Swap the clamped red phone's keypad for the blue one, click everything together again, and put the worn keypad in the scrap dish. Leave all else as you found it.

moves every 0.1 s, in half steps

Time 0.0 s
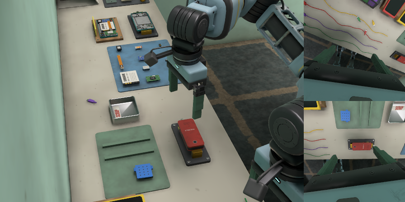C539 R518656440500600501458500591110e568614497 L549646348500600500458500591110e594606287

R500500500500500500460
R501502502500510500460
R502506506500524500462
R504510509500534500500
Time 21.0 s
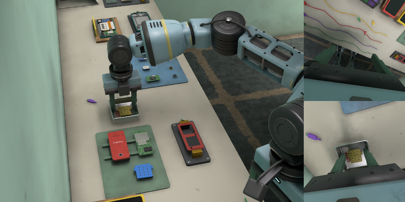C539 R474701488500600501597500523054e551636491 L549646348500600500458500591110e594606287

R500496500
R500488500
R500476500
R500464500
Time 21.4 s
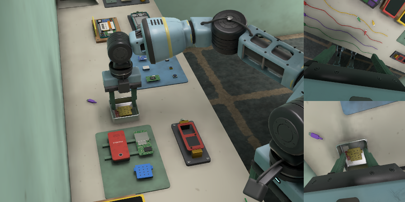C539 R474698488500600501597500523054e551636492 L549646348500600500458500591110e594606287

R502452486500502500500
R509442463
R514444436500502500500
R521458416
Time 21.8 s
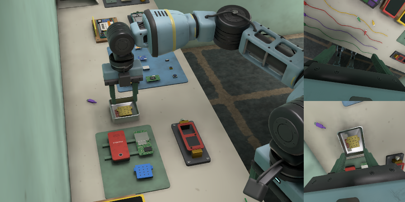C539 R476686479500600501598500521054e552632492 L549646348500600500458500591110e594606287

R526474402499502498500
R527484397497504500500
R526490395
R525496398e485488484
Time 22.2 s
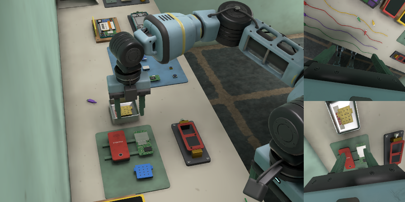C539 R482683457500600501598500520054e552629491 L549646348500600500458500591110e594606287

R527504397499502498500
R527510397
R527516399498504501500
R526526402
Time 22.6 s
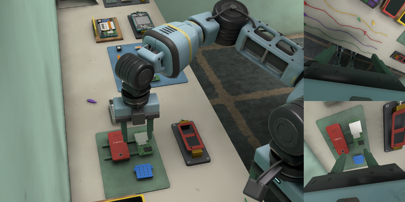C539 R488685436499600501598500517054e548625486 L549646348500600500458500591110e594606287

R523536417499502498500
R516544442499502498500
R507540470
R503528490
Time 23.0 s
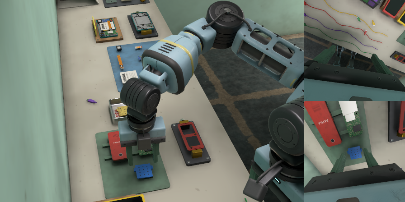C539 R491693425500600501599500516054e544623479 L549646348500600500458500591110e594606287

R502514499
hold
R500502500
hold
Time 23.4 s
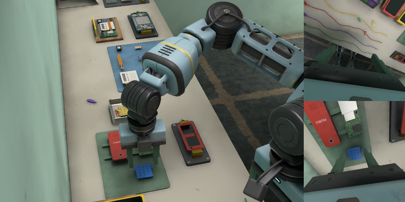C539 R491695425500600501599500516054e543624479 L549646348500600500458500591110e594606287

hold
hold
R499506498500500500504
R498514497
R499518498
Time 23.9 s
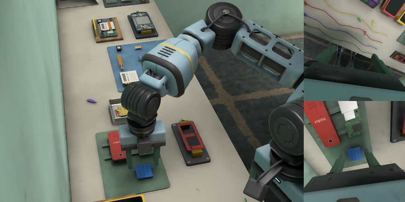C539 R491696425500600500599500516058e543624479 L549646348500600500458500591110e594606287

R500516500
R502512499
R500508500
hold
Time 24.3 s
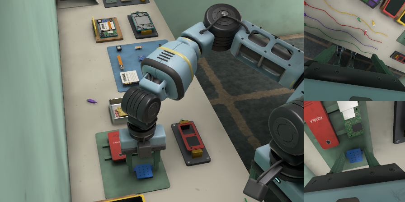C539 R491699424500600500599500516058e542625479 L549646348500600500458500591110e594606287

hold
hold
R500498500500500500477
hold
hold
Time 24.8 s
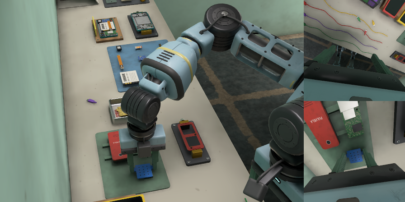C539 R491699425500600501599500516050e542625479 L549646348500600500458500591110e594606287

hold
hold
hold
R500492500
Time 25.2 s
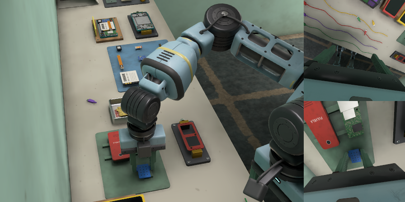C539 R491699425500600501599500516037e542625479 L549646348500600500458500591110e594606287

R503480500
R511468512497498500500
R524464525494498499500e529512541
R539468545494498499500e544528562
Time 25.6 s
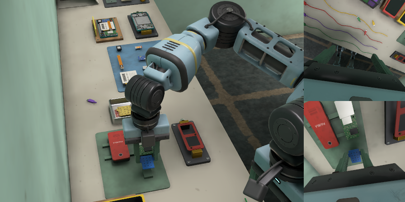C539 R494692428500600498599500517037e546625483 L549646348500600500458500591110e594606287

R552474561496498498500
R558482566496498498500
R559488568496498498500
R560494570496498498500
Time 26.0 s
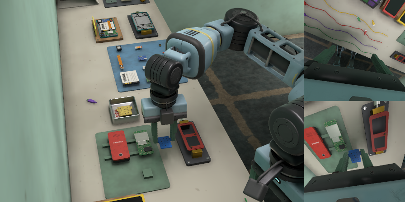C539 R507689443501600495598500519037e559637499 L549646348500600500458500591110e594606287

R560500570496498498500
R560504570496498498500
R559508568e564604522
R548512554498498497500e554578512
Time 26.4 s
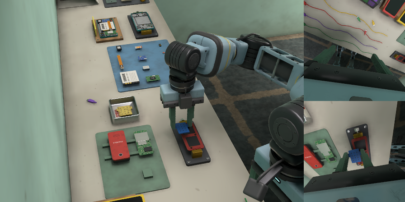C539 R519690457501600491598501520037e573661506 L549646348500600500458500591110e594606286

R536516541498498497500e543550507
R517516522499498498500e528520507
R506514508e515500506
hold
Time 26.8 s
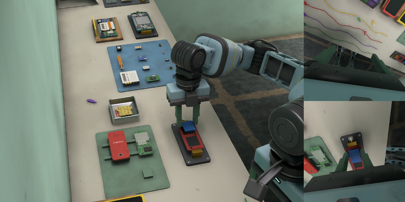C539 R522693461502599490598500521037e580667508 L549646348500600500458500591110e594606286

R500502500
hold
hold
R500504500
R500508500
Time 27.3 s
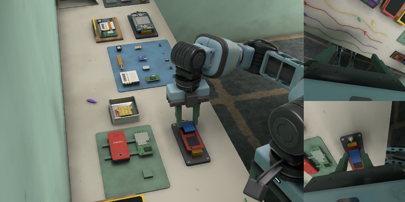C539 R522693461502600490598500521037e580667508 L549646348500600500458500591110e594606287

R500510500
R500508500
R500506500
hold
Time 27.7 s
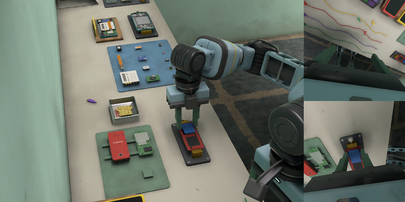C539 R522695461502599490598500521037e581667508 L549646348500600500458500591110e594606287

R500502503
R498502507501500502500
R499502506511500502500
R498504504521500504500
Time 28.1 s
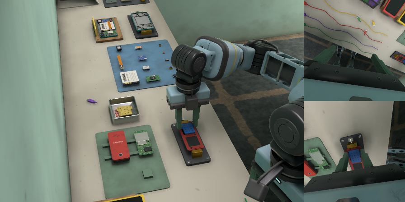C539 R522695461501600495598500522037e580667508 L549646348500600500458500591110e594606287

R498504504516500505500
R498502504507500502500
hold
hold
R498502504503500500520
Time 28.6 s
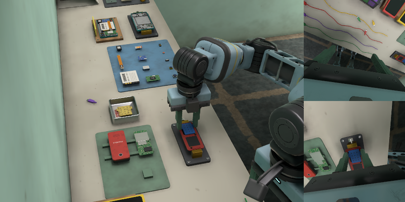C539 R522695461500600500598500522037e579665508 L549646348500600500458500591110e594606287

hold
hold
R500502500500500500500
hold
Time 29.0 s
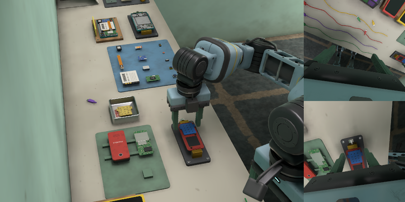C539 R522695462500600500598500522057e579665508 L549646348500600500458500591110e594606287

R500500500
R500492500
R500482500
R485476494
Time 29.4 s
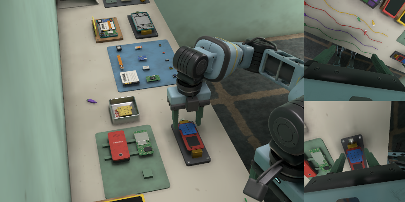C539 R522694462500600500598500522057e579665508 L549646348500600500458500591110e594606287

R462476483499500498500
R435482474497500500500
R416492466497500500500
R407500463497500500500
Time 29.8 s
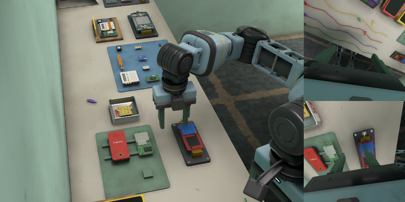C539 R510690457500600499598500522057e568651505 L549646348500600500458500591110e594606287

R405506461497500500500
R416514466496500501500
R438524474
R462526483
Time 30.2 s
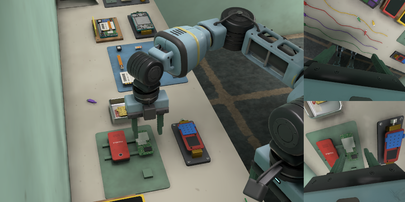C539 R494692450501600497598499522057e555635495 L549646348500600500458500591110e594606287

R484518492498500501500
R497510500
hold
hold
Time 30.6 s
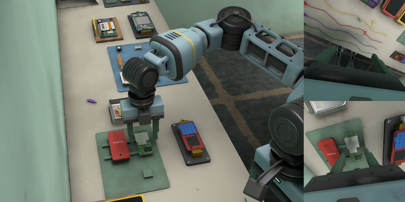C539 R491695448501600496598500522057e554634494 L549646348500600500458500591110e594606287

hold
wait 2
R500508500499498498497
R500516500e498512501
R500520500500500500500e498512501
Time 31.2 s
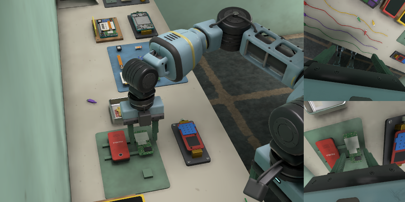C539 R491697448502600496597500523054e554635494 L549646348500600500458500591110e594606287

R500518500
R499512498
R500506500
R500502500
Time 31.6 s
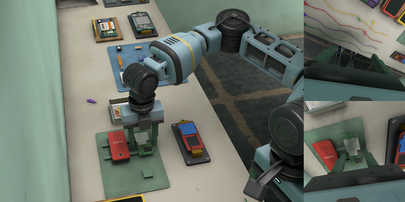C539 R491700448501600496597500522054e553636494 L549646348500600500458500591110e594606287

hold
hold
R500500500500500500483
hold
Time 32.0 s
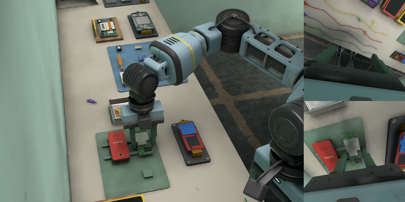C539 R491700448501600496597500522041e553636494 L549646348500600500458500591110e594606287

hold
hold
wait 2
R500488500
R504476499
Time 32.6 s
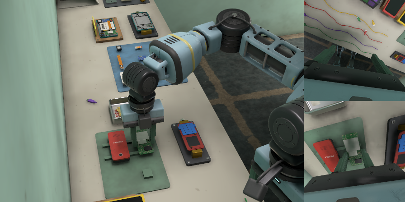C539 R491698448501600496597500522041e553635494 L549646348500600500458500591110e594606287

R520462500
R542454503503500500500
R571458504
R596472505
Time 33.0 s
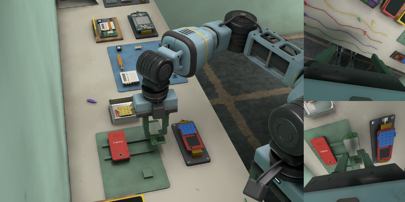C539 R499690449500600497598500522041e559639499 L549646348500600500458500591110e594606287

R608488506502500499500
R605500506504500499500
R586510505
R561518504503502498500
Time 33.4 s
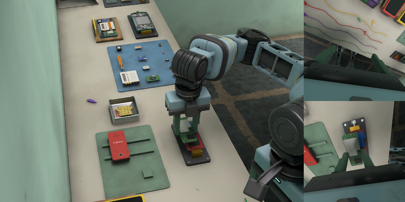C539 R522690450499600499598501522041e571655506 L549646348500600500458500591110e594606287

R532518503
R511516502
hold
hold
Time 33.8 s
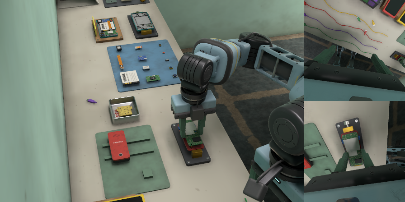C539 R525693451500600500598500521041e573659507 L549646348500600500458500591110e594606287

hold
R502504499
R502506499501498502500
R500508500
R500508500500500500500
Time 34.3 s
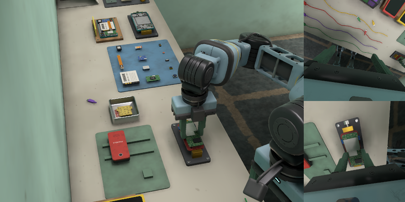C539 R525694451500600501597500522041e574660507 L549646348500600500458500591110e594606287

R500506500
R500506500
R500508500
hold
hold
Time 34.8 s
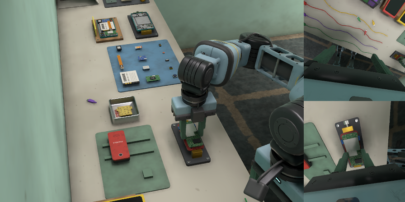C539 R525694451500600501598500522041e574660507 L549646348500600500458500591110e594606287

R500502500
R500498500
R499496498
R499494498
R500496500
